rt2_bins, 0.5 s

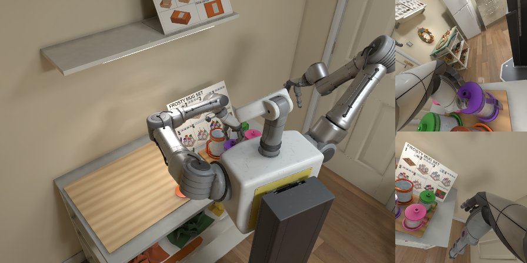R 489 -466 386, 0 0 -100, 100 0 0, 104, tips 9 -10 133, 25 112 135, 7 113 135, -11 113 131. L 520 -164 205, 0 -5 -100, 70 71 -4, 34, tips 15 -26 134, 25 -76 135, 6 -76 135, -11 -44 70. Base. Camera -547 536 1320, 69 -33 -64, -42 -91 1

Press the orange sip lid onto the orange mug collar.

0 128 128 128 128 128 128 0 128 128 128 128 128 128 128 128 128 128 128 128 114 201 131 129 129 146 145 128 130 128 128 125 128 128 126 128 128 128 129 128 128 128
